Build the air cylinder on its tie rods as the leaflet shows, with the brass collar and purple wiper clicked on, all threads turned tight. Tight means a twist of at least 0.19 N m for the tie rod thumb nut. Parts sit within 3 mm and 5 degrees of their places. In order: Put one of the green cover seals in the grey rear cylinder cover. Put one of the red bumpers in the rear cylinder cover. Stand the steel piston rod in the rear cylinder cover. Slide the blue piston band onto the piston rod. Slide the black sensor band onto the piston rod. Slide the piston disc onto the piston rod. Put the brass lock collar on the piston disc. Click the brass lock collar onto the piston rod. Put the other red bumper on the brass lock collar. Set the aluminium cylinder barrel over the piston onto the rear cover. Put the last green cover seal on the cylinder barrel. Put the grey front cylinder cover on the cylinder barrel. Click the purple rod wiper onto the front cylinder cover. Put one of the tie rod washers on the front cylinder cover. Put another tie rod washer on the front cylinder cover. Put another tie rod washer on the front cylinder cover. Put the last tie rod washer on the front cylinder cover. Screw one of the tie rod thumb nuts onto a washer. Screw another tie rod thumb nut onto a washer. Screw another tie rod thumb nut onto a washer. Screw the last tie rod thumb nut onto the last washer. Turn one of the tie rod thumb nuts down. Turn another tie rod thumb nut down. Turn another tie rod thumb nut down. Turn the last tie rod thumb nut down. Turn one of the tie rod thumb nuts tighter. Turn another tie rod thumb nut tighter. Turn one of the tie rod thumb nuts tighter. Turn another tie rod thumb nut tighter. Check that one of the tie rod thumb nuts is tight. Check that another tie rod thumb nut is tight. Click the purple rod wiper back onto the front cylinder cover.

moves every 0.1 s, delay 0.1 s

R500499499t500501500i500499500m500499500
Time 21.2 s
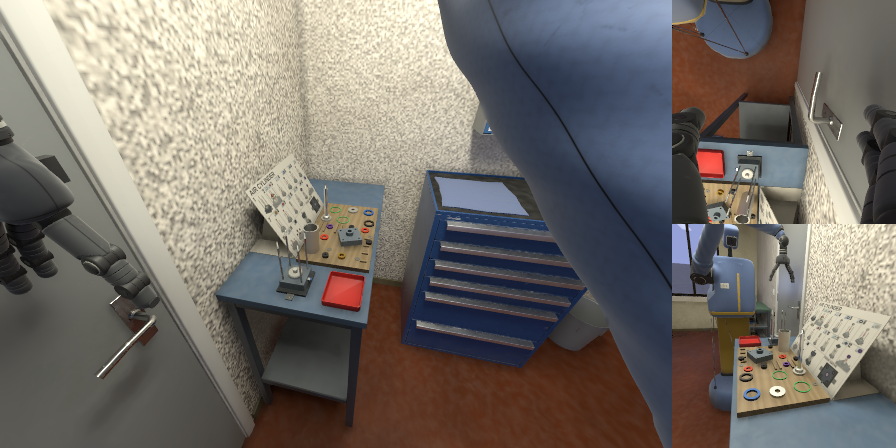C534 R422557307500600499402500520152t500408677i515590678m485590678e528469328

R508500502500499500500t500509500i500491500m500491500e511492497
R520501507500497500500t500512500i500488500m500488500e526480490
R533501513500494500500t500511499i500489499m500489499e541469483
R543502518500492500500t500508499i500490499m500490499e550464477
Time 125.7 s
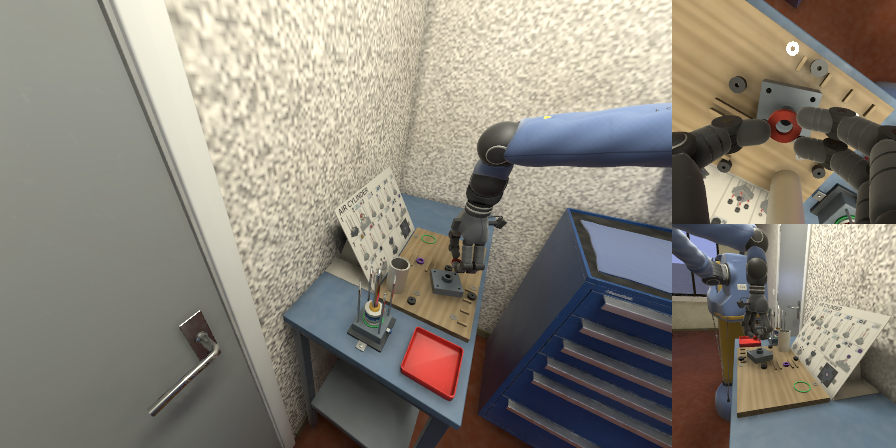C534 R592622385501600501492501400021t500477658i515520660m485520660e661505307

R458472479499509500500e483473502
R458473478499509501500e486482503
R458474478499509501500e486486505
R457475478499509501500e480477503
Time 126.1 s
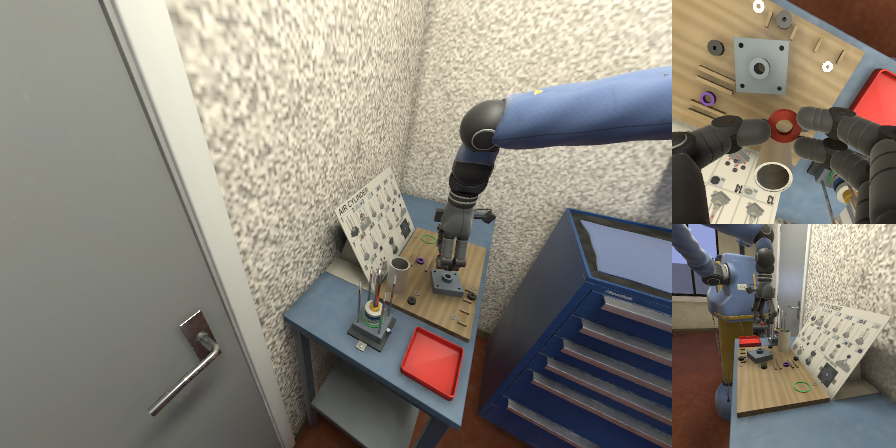C534 R573609376501600501477501403021t500477658i515520660m485520660e652491308

R457476479499509500500e475469502
R456475478500509500500e476473502
R455476478500509501500e480482504
R456478477499509501500
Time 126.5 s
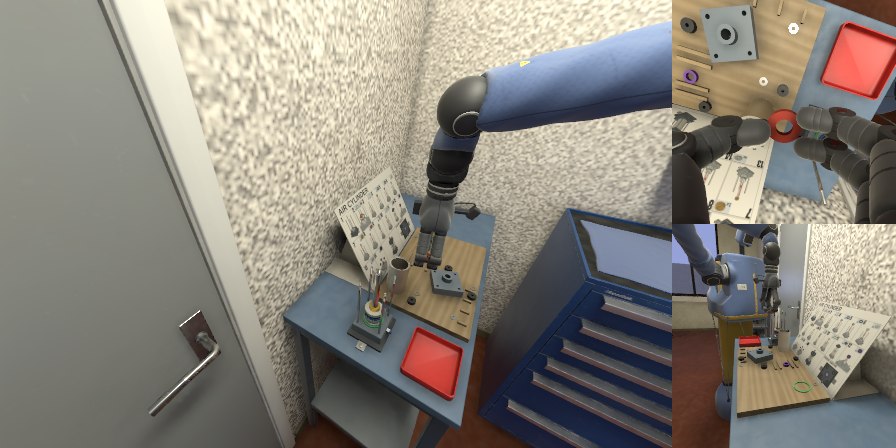C534 R558600368501600501466501406021t500477658i515520660m485520660e643481309

R457480478499509501500
R456483478499509501500
R457486478499509501500e477490510
R465495482499507500500
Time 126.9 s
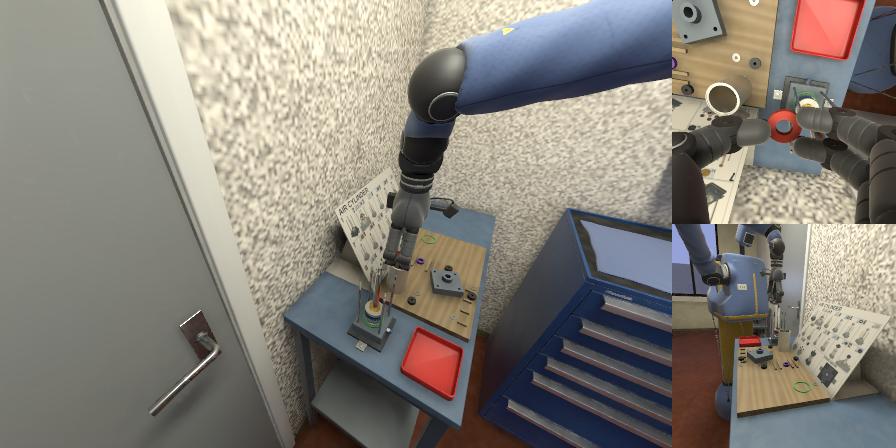C534 R538591358501600501452501412021t500477658i515520660m485520660e630474313

R475503487499505500500
R487505494
R496501498500501501500
hold
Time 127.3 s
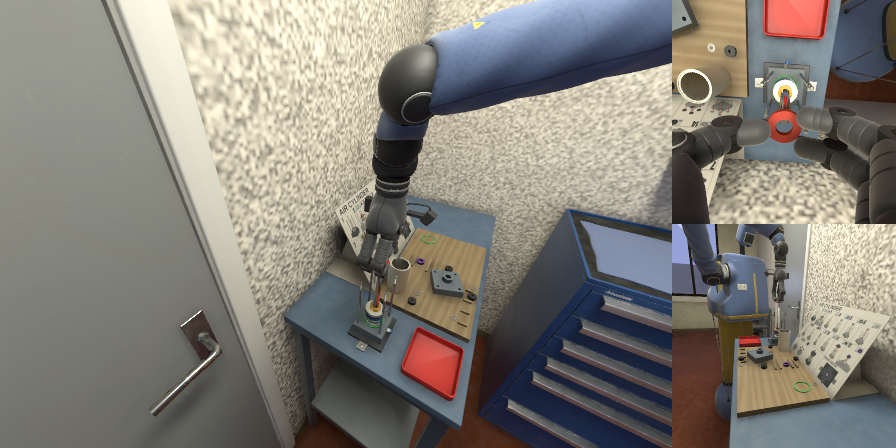C534 R530592353501600500446501416021t500477658i515520660m485520660e626474316

hold
hold
hold
R498499500
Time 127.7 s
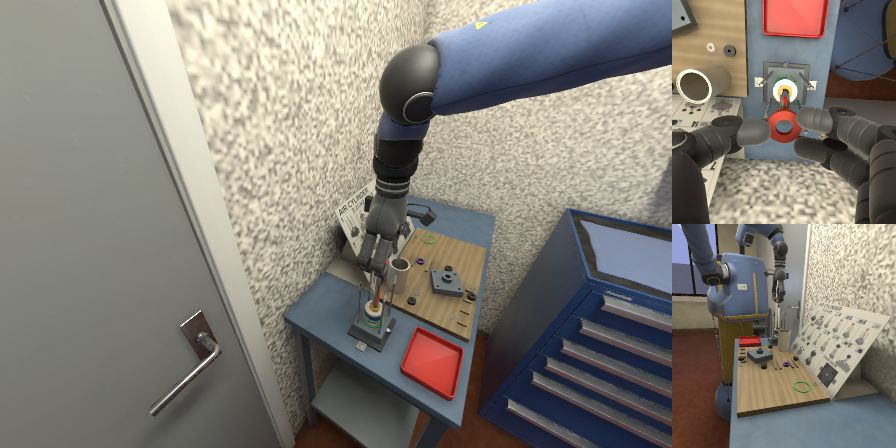C534 R529592353500600500446500416021t500477658i515520660m485520660e627474316

R498499499
R498499499
hold
hold
R498504499t500512495i500489495m500489495
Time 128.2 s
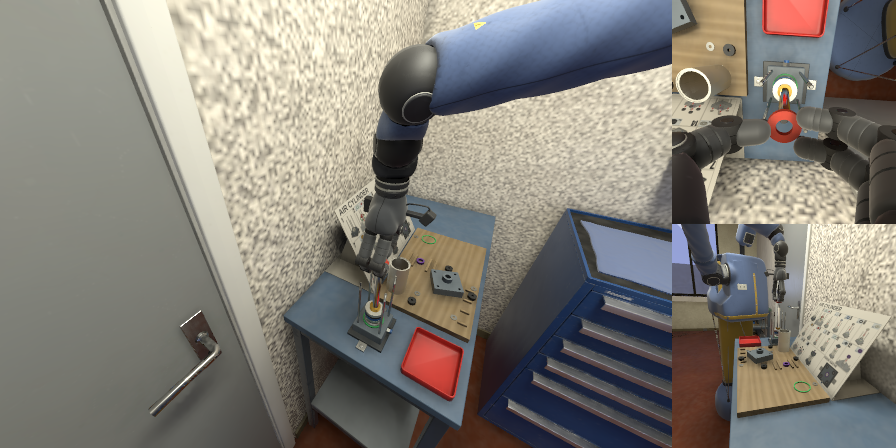C534 R529592353500600500446500416021t500477658i515520660m485520660e626474316

R497509499t500516492i500486493m500486493
R497513500
R498514500t500517491i500486493m500486493
R499516499i500487493m500487493
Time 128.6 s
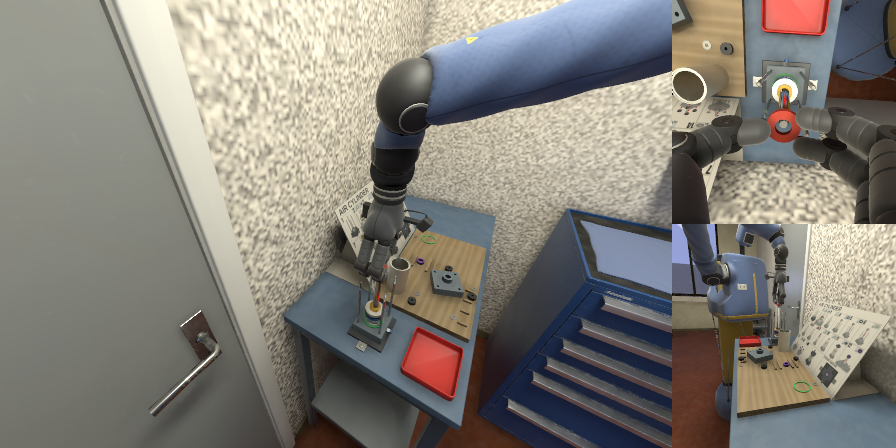C534 R529596354500600500446500416021t500476659i515519660m485519660e626476318

R499518499t500516491i500488494m500488494e502512507
R499525498t500515492e501515510
R499533499t500514492i500489495m500489495e501520515
R499537499i500490495m500490495e501524517
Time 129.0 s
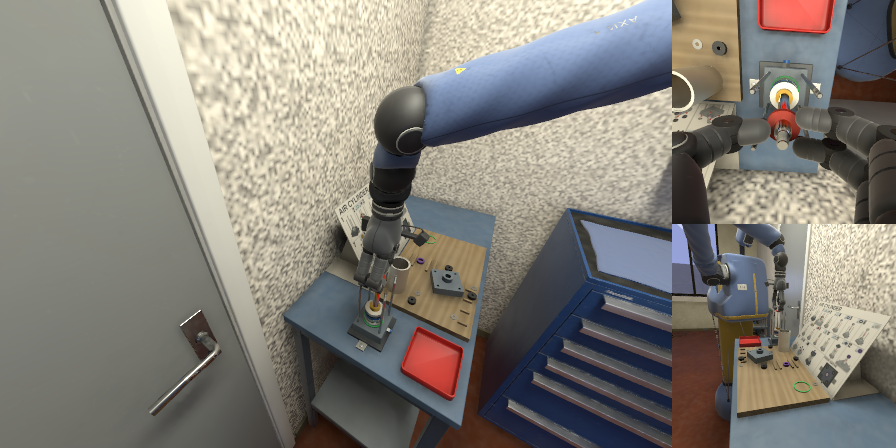C534 R529608354501600500446500416021t500476660i515519660m485519660e625483324

R498536500e501523516
R499530499m500491496e501521513
R499522499t500510495i500493497m500493497e502516510
R499511499t500503498i500497499m500497499e503510505
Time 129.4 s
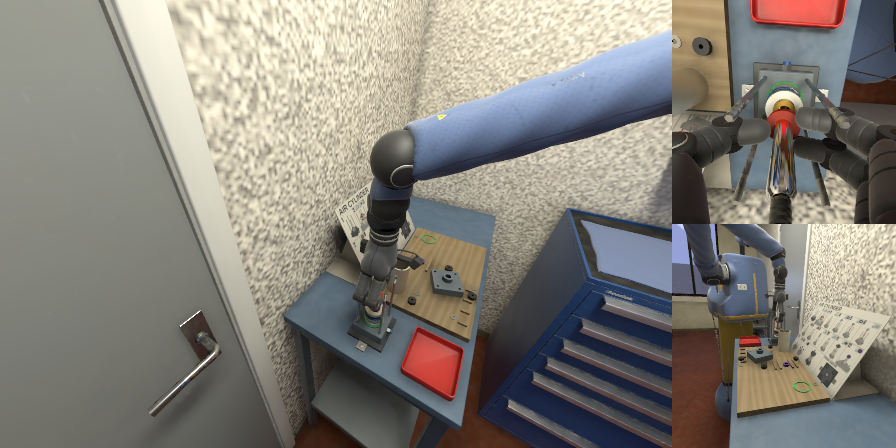C534 R529620353501600500446500416021t500476660i515519660m485519660e624489329

R499503499t500499500i500501500m500501500e503504501
Rt500498500i500502500m500502500
Rt500496500i500504500m500504500
Rt500493500i500507500m500507500
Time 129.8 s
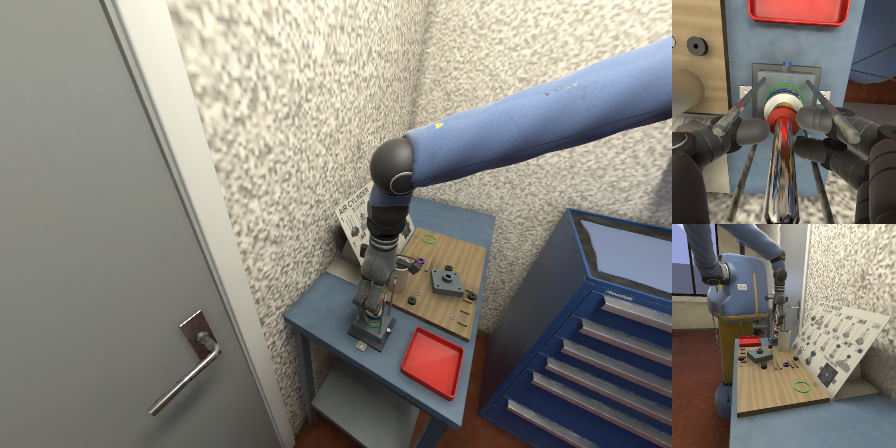C534 R529622353500600500446500416023t500475660i515520660m485520660e624491330

Rt500495499i500507500m500507500
hold
Rt500500499i500503500m500503500
hold
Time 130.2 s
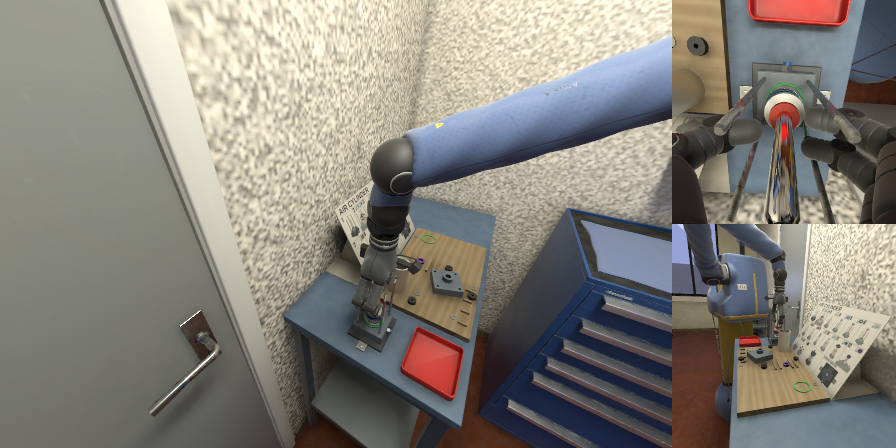C534 R529622353500600500446500416036t500469659i515528660m485528660e624491330

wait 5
R499499499
hold
hold
R499486499
R499472499
R499459498e506478482
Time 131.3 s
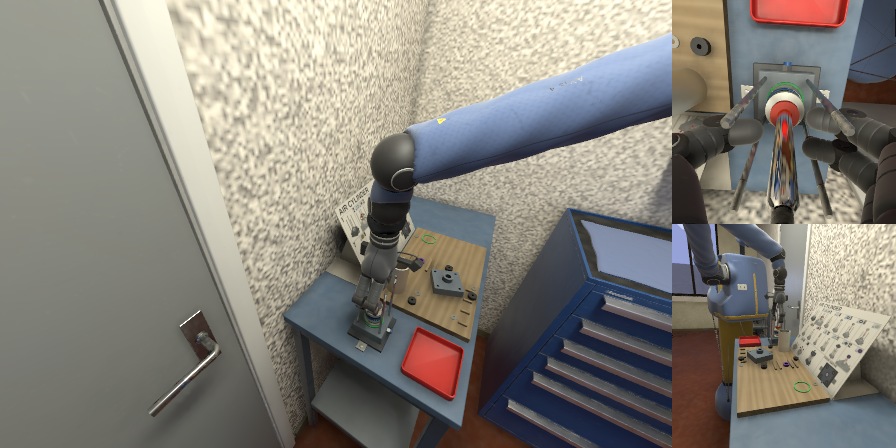C534 R529617353500600500446500416036t500470659i515528660m485529660e625488327

R499453498e505474479
R498449499e504473478
R498451500e504475479
R499460500e503481482
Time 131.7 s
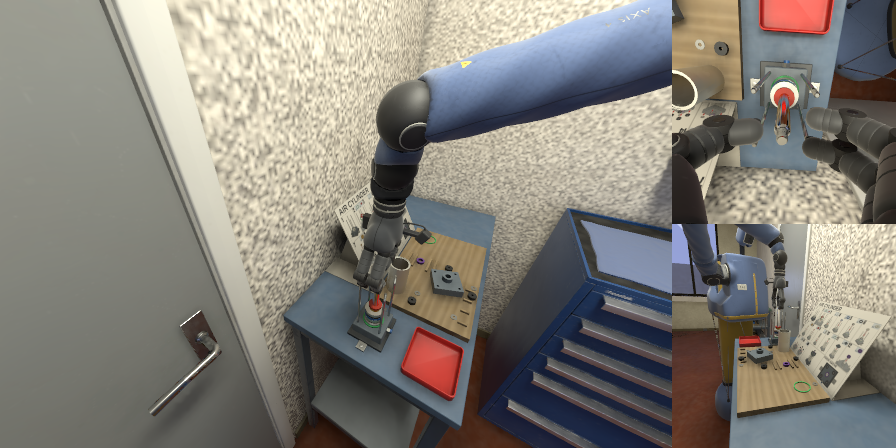C534 R529599353500600501446501416036t500470659i515528660m485529660e626479321

R499471500e502487487
R498485499e501494494
R498494499
hold
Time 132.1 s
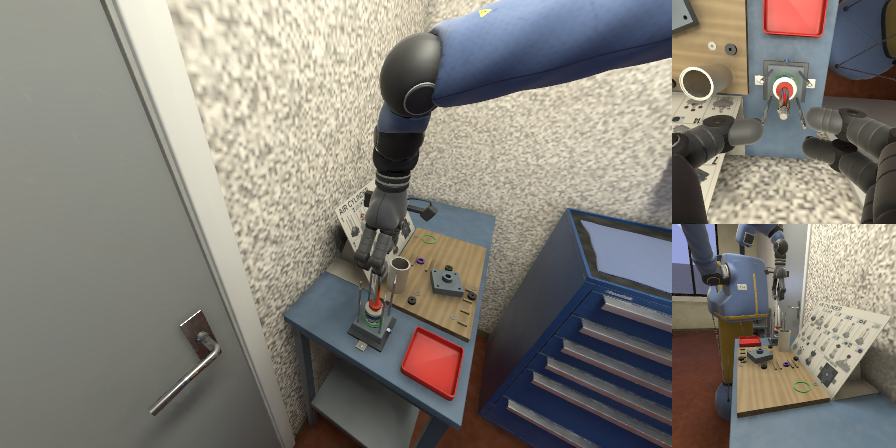C534 R529589353500600500446500416036t500470659i515528660m485529660e627472315

hold
Rt500498503i500502503m500502503
Rt500486512i500515512m500515512
Rt500464520i500538519m500538519
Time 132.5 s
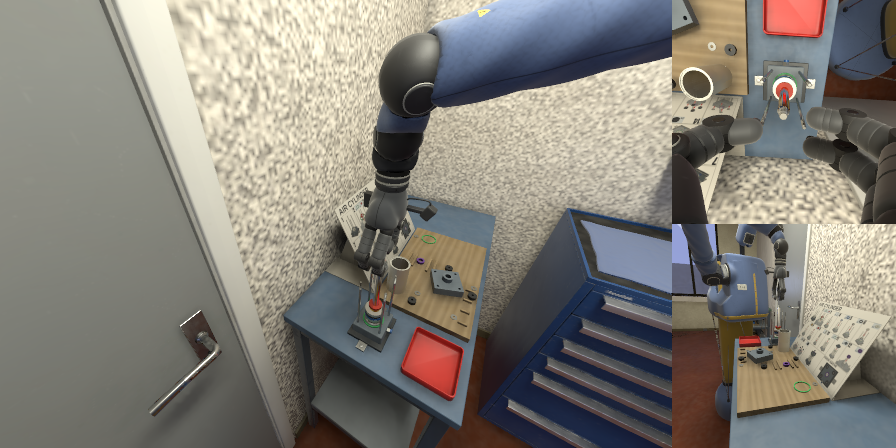C534 R529589353500600500446500416040t500468661i515530662m485530662e626472315

Rt500452515i500547515m500547515
Rt500459506i500539506m500539506
Rt500475499i500521500m500521500
Rt500488497i500513498m500513498
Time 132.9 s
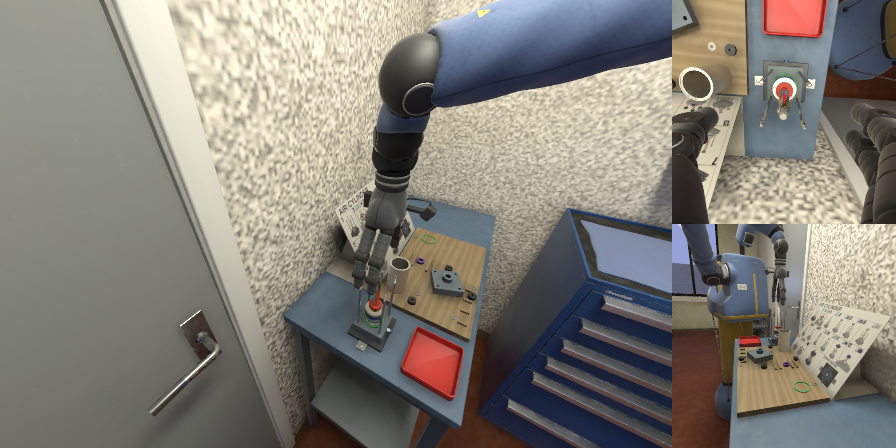C534 R529589353500600500446500416148t500413679i515584680m485584680e626472315

Rt500495498
hold
R502497504t500507500i500491500m500491500
R509493513t500512500i500488500m500488500
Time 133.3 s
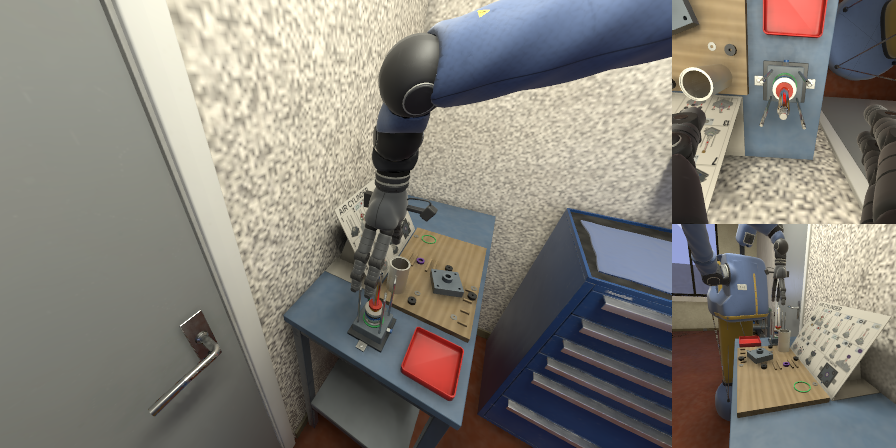C534 R529589353500600500446500416152t500409677i515590678m485590678e626472315

R516492524t500512499i500489499m500489499
R523495533500501500500t500509499i500490499m500490499e510504497
R526500538t500506500i500489500m500489500e509506499
R527506539500501500500t500505500i500488500m500488500e508510502
